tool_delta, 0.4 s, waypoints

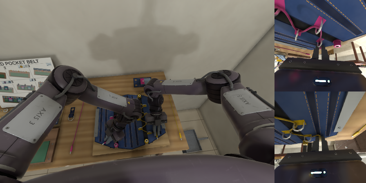R 111 718 205, 7 79 -61, 99 0 12, 9. L -166 717 166, -51 79 -34, 56 0 -83, 8. Base. Camera 1591, 0 82 57, 100 0 0

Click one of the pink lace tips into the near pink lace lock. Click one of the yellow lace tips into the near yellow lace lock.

R479496483503534475492 L480503481500541496492 B500500500
